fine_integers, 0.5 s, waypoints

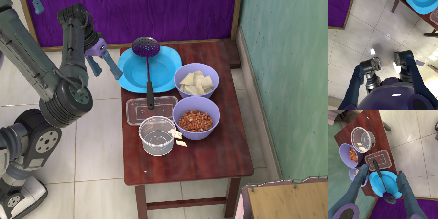R 314 -355 209, 16 -32 -93, -14 93 -35, 71. L 307 -27 314, 0 0 -100, 0 -100 0, 100. Camera -345 -1166 1271, 48 42 -77, 65 -76 -2
31406,-35527,20903,-2533,29513,-5135,7089,30704,-2692,31410,31416,13,4,10000

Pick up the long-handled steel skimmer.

33473,-36392,15903,-4689,26900,-9183,5815,30704,-2690,31407,31414,13,0,10000
